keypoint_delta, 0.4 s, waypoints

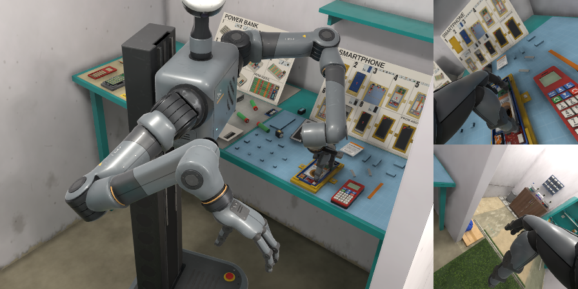R 76 772 729, 0 100 0, 94 0 -33, 96, tips 17 -13 122, 29 106 123, 6 107 125, -18 107 121. L 373 989 1295, 0 100 2, -53 2 -85, 50, tips 14 -1 124, 28 -90 126, 6 -45 64, -14 -42 57. Base. Camera 1026, 1 57 82, 100 -2 0

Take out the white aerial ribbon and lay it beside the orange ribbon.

R500500500501500500501499500t500500500 L508488496508500513492500487t503477500i499522499m500500500r500500500 B500500500
